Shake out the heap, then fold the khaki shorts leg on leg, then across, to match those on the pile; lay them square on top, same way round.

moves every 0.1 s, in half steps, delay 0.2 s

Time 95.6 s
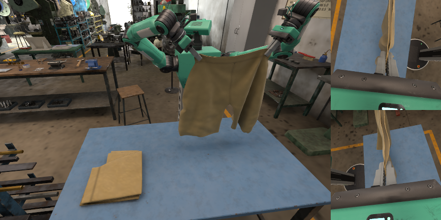C532 R535547443571570508511500401004e447533515 L613547451448585494489500599004e680555520

hold
hold
hold
hold
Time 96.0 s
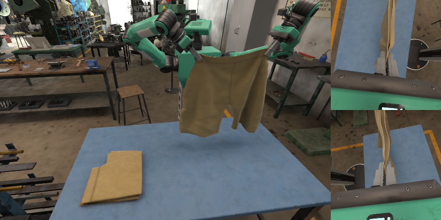C532 R535547443571570508511500401004e447533515 L613547451448585494489500599004e680555520

hold
hold
hold
hold
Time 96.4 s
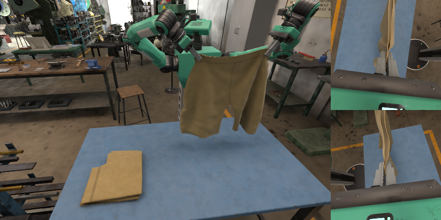C532 R535547443571570508511500401004e447533515 L613547451448585494489500599004e680555520

hold
hold
hold
hold
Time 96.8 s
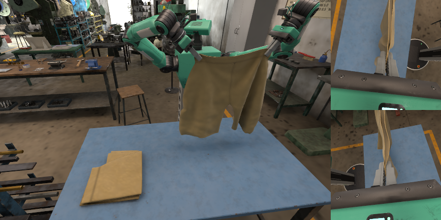C532 R535547443571570508511500401004e447533515 L613547451448585494489500599004e680555520

hold
hold
hold
hold
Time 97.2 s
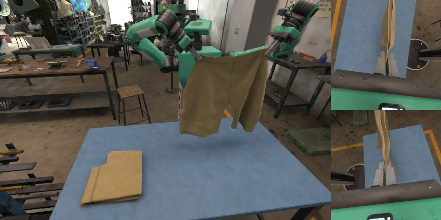C532 R535547443571570508511500401004e447533515 L613547451448585494489500599004e680555520

hold
hold
hold
hold
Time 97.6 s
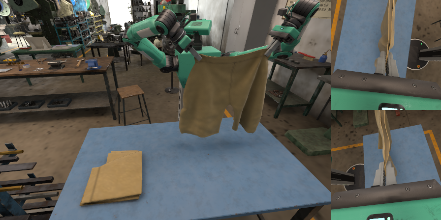C532 R535547443571570508511500401004e447533515 L613547451448585494489500599004e680555520

hold
hold
hold
hold
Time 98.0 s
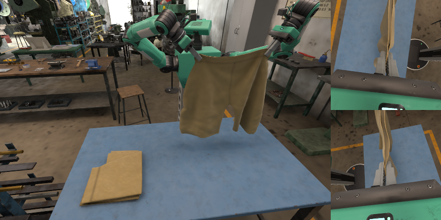C532 R535547443571570508511500401004e447533515 L613547451448585494489500599004e680555520

hold
hold
hold
hold
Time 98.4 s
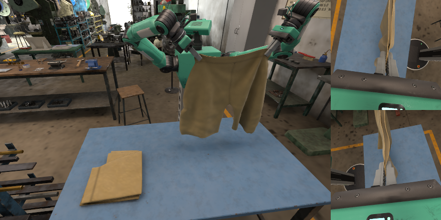C532 R535547443571570508511500401004e447533515 L613547451448585494489500599004e680555520

hold
hold
hold
hold
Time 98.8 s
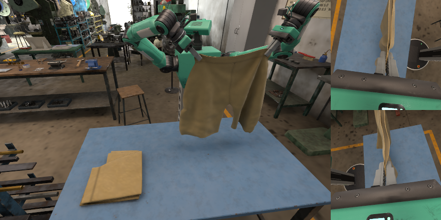C532 R535547443571570508511500401004e447533515 L613547451448585494489500599004e680555520

hold
hold
hold
hold
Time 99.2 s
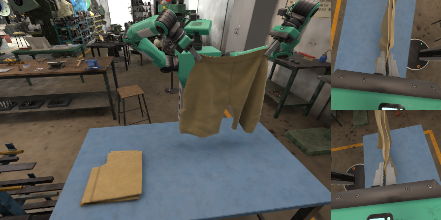C532 R535547443571570508511500401004e447533515 L613547451448585494489500599004e680555520

hold
hold
hold
hold
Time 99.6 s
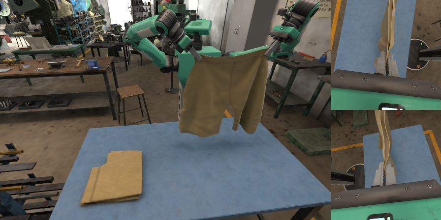C532 R535547443571570508511500401004e447533515 L613547451448585494489500599004e680555520

hold
hold
hold
hold
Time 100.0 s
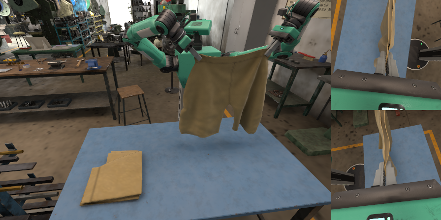C532 R535547443571570508511500401004e447533515 L613547451448585494489500599004e680555520

hold
hold
hold
hold
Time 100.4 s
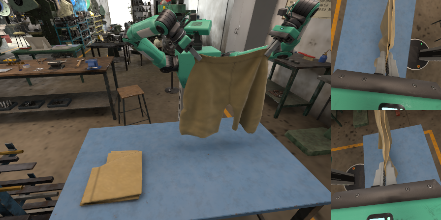C532 R535547443571570508511500401004e447533515 L613547451448585494489500599004e680555520

hold
hold
hold
hold
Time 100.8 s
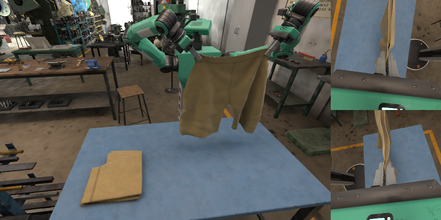C532 R535547443571570508511500401004e447533515 L613547451448585494489500599004e680555520

hold
hold
hold
hold
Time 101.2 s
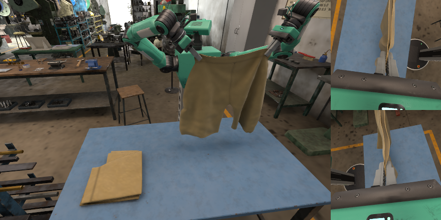C532 R535547443571570508511500401004e447533515 L613547451448585494489500599004e680555520

hold
hold
hold
hold
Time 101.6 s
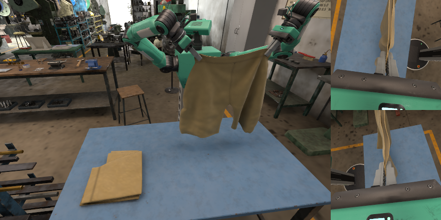C532 R535547443571570508511500401004e447533515 L613547451448585494489500599004e680555520

hold
hold
hold
hold
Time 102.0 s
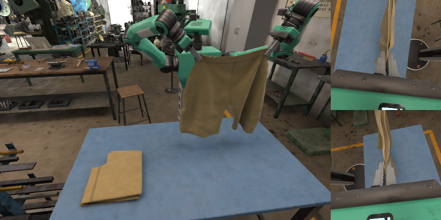C532 R535547443571570508511500401004e447533515 L613547451448585494489500599004e680555520

R498468502491500504500 L501468504491500494500e489476508
R498434500479500508500 L502434502479500488500
R502394487461502511500 L502392489466498482500
R502394477458502514500 L502394479462496481500
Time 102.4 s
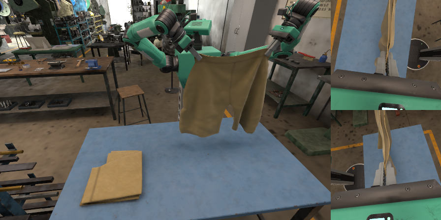C532 R535544442570571505511496401004e449530516 L613544450450586491489504599004e678550522

R499520506493502520500e521484504 L499520504497498484500
R496636533528502521500e485514495 L498636531530498486500
R500544502504502511500 L502548500508498488500
R504394469467502500500 L505396471470498491500
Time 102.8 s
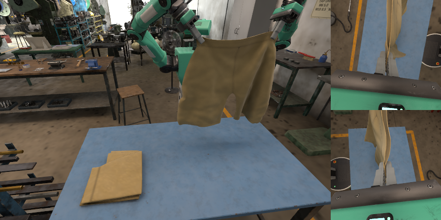C532 R535538443561579494511484402004e453526519 L613538451461590481489516598004e676548522

R497454517490500500500 L497454517490500500500e491478508
R489600571529500505500 L490598569529500505500
R496546533513500502500e480512504 L500548533513500502500
R503412483477500496500e519472517 L503414485477500496500
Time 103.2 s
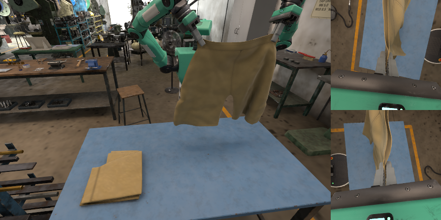C532 R535538444558581492511483402004e451525520 L613538452465591480489518598004e677547523

R499446518486500499500 L498444521486500499500
R489574581519500503500e444534506 L490572579519500503500
R488588598527500503500e431544511 L491588595525500503500
R488524588 L490524589517500503500
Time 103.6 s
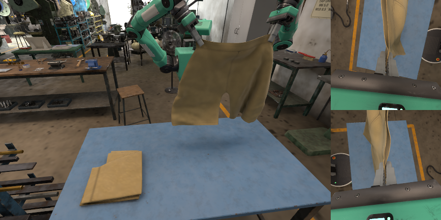C532 R535537448558581491511481402004e447525524 L612537457465591478489519598004e680546526

R490480579506500501500 L491482581
R492480567e477506519 L494482568
R495490540 L497490539
hold
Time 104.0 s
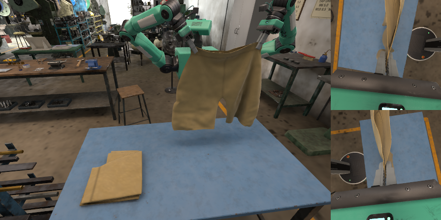C532 R533543465558582499511491401004e439527530 L610543473464592487489509599004e686548531

hold
R502500500
hold
hold
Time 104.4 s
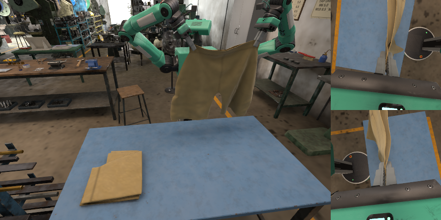C532 R532543467558582500511492401004e438527530 L610543476464592488489509599004e686548531

R499496508 L499496508
R501496506 L501496506
hold
hold
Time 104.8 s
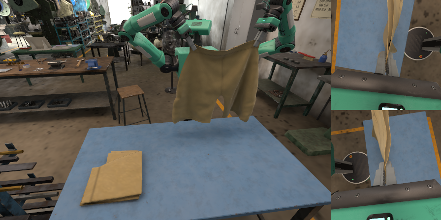C532 R532542468558582500511492401004e438527530 L610542477464592488489509599004e687548531

hold
hold
hold
hold
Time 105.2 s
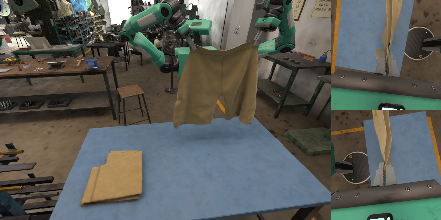C532 R533542468558582500511492401004e438527530 L610542476464592488489509599004e687548531

hold
hold
hold
hold
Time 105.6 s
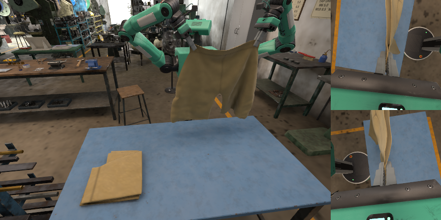C532 R533542468558582500511492401004e438527530 L610542476464592488489509599004e687548531

hold
hold
hold
hold
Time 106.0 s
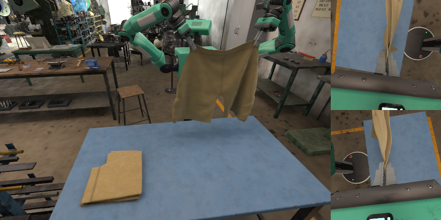C532 R533542468558582500511492401004e438527530 L610542476464592488489509599004e687548531

hold
hold
hold
hold
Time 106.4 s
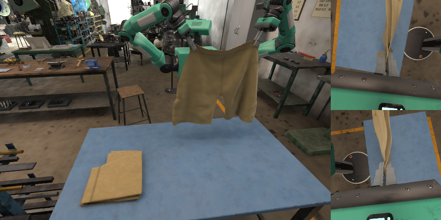C532 R533542468558582500511492401004e438527530 L610542476464592488489509599004e687548531

hold
hold
hold
hold
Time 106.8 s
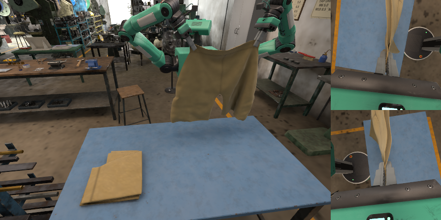C532 R533542468558582500511492401004e438527530 L610542476464592488489509599004e687548531

hold
hold
hold
hold
